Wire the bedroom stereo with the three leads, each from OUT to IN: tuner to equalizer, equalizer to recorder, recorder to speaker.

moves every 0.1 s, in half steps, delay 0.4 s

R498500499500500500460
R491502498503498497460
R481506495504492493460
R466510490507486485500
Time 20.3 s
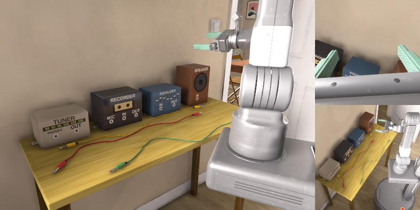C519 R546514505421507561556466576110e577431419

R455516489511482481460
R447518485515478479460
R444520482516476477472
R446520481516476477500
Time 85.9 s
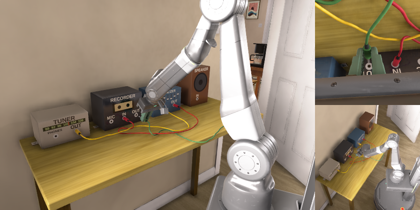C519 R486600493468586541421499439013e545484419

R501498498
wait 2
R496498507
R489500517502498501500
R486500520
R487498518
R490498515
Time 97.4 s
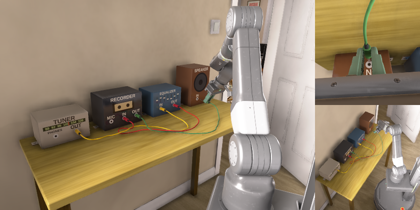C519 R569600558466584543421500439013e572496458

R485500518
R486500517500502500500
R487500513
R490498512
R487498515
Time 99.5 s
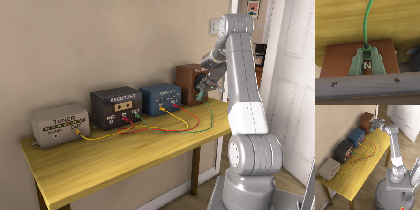C519 R561600568468585541420500440013e568501465

hold
hold
hold
hold
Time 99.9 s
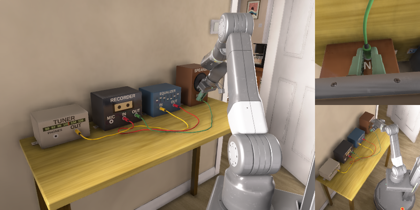C519 R561600568468585543420500440013e568501465

hold
hold
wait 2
R503498497
hold
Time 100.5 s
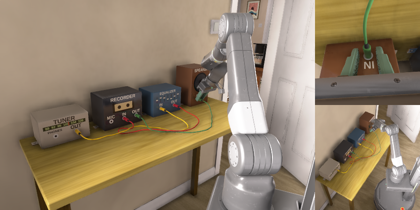C519 R561600569467584543420500440031e568501464

R500498497
hold
R500496497
R502486494
R507470488500500500540
R518450476500500500540
R527438465500500500540
R534432456500500500540
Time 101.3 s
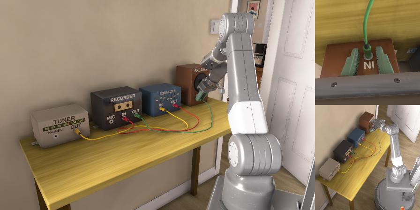C519 R561600568467584543420500440031e568501464

R536436450500500500540
R539440447500500500540
R536444450500500500540
R528458460
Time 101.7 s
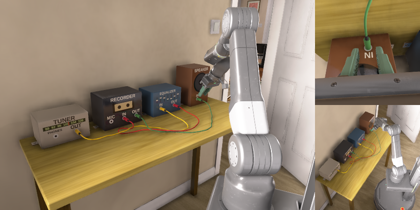C519 R564590564468584543420500440031e570496457

R519472474
R509486486
hold
hold
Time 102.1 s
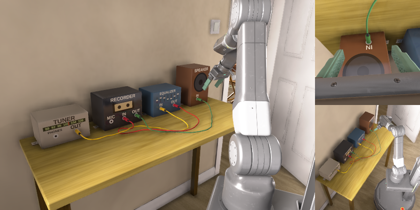C519 R572577553467584543420500440098e573489445

hold
hold
hold
hold
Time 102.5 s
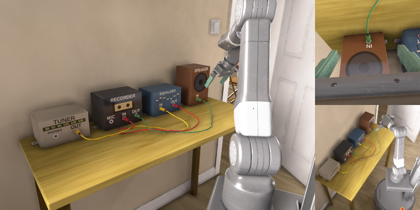C519 R575574550467584543420500440110e573487441

hold
hold
hold
hold
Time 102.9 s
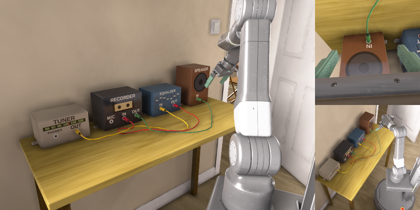C519 R575574550467584543420500440110e573487441

hold
hold
hold
hold
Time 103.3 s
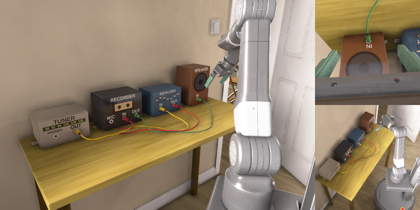C519 R575574550467584543420500440110e573487441

done
